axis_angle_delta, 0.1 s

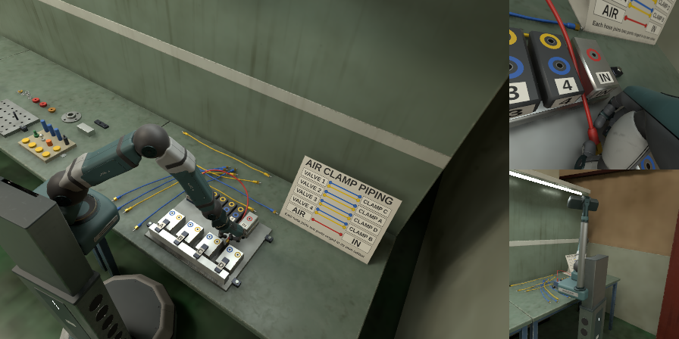R 325 -448 17, -4 21 -98, 39 -90 -20, 12, tips 18 27 106, 17 66 108, 6 43 74. Base. Camera -361 -746 1156, 68 23 -70, 39 -92 9

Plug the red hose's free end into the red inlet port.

position: 0.0 0.0 0.0; gripper: 0.7; thumb: 0.0 0.4 0.0; index: 0.1 -0.5 0.0; middle: 0.0 0.0 0.0
base: 0.0 0.0 0.0
